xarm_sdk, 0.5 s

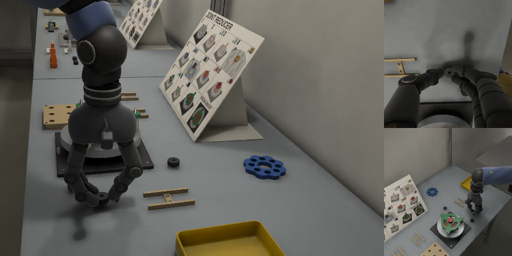R 403 -675 29, 0 1 -100, -92 39 0, 15, tips 0 -19 176, 15 19 178, -15 18 178. Base. Camera 141 -1259 450, 56 72 -41, 81 -58 8
arm.set_servo_cartesian([403.0, -674.9, 29.3, 179.9, 0.4, -113.1])
arm.set_gripper_position(84)
arm.move_thumb(0.0, -19.1, 176.4)
arm.move_index(15.2, 18.7, 177.7)
arm.move_middle(-15.2, 18.4, 178.3)
base.move(0.0, 0.0, 0.0)

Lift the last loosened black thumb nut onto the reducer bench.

arm.set_servo_cartesian([403.3, -674.2, 24.4, 180.0, 0.3, -112.9])
arm.set_gripper_position(1)
arm.move_thumb(0.0, -12.6, 174.4)
arm.move_index(15.2, 12.7, 175.8)
arm.move_middle(-15.2, 13.3, 176.7)
base.move(0.0, 0.1, 0.0)
